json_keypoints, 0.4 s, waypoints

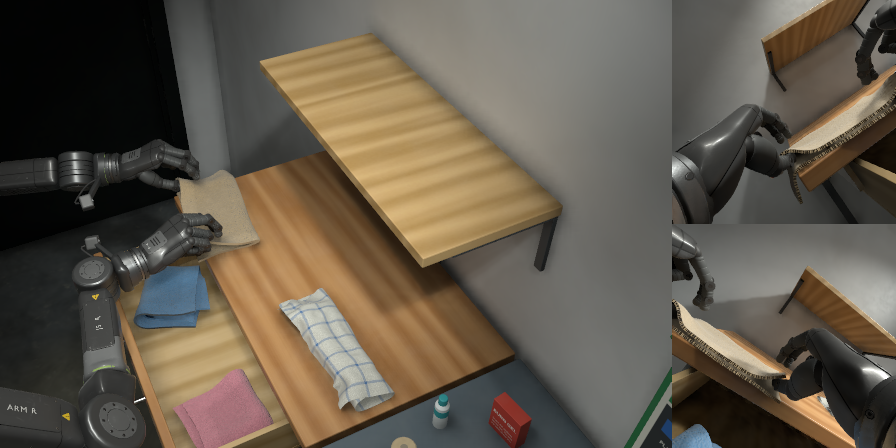R 576 88 816, 80 12 -59, 58 9 81, 22, tips 15 28 125, 24 65 125, 6 65 125, -10 40 66, -21 39 60. L 598 274 815, 76 -28 -59, -55 20 -81, 23, tips 15 -28 124, 24 -66 125, 6 -65 125, -10 -40 66, -22 -39 59. Base. Camera 348 -911 1771, 32 66 -68, 89 -45 -1
{"right": {"points": [479.5, 73.1, 886.6, 563.5, 85.8, 799.2, 587.8, 89.6, 833.3], "thumb": [14.9, 28.4, 124.5], "index": [23.5, 65.4, 125.3], "middle": [6.1, 65.3, 125.1], "ring": [-9.9, 40.2, 65.9], "little": [-21.4, 39.4, 59.6]}, "left": {"points": [506.5, 307.6, 885.8, 585.9, 278.3, 798.1, 609.5, 269.9, 832.8], "thumb": [15.0, -27.8, 124.4], "index": [23.8, -65.7, 125.4], "middle": [6.2, -65.5, 125.3], "ring": [-9.7, -40.3, 65.7], "little": [-21.6, -39.3, 59.5]}, "base": [0.0, 0.0, 0.000]}

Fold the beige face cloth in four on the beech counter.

{"right": {"points": [475.6, 73.0, 888.1, 559.5, 85.6, 800.7, 584.0, 89.4, 834.9], "thumb": [14.9, 27.9, 124.6], "index": [23.4, 66.2, 125.3], "middle": [6.1, 65.2, 125.2], "ring": [-9.9, 40.1, 65.8], "little": [-21.2, 39.4, 60.0]}, "left": {"points": [502.5, 308.9, 887.7, 582.0, 279.6, 800.0, 605.5, 271.2, 834.5], "thumb": [15.1, -27.9, 124.4], "index": [23.5, -66.1, 125.1], "middle": [6.1, -65.4, 125.3], "ring": [-9.7, -40.3, 65.8], "little": [-21.4, -39.3, 59.6]}}
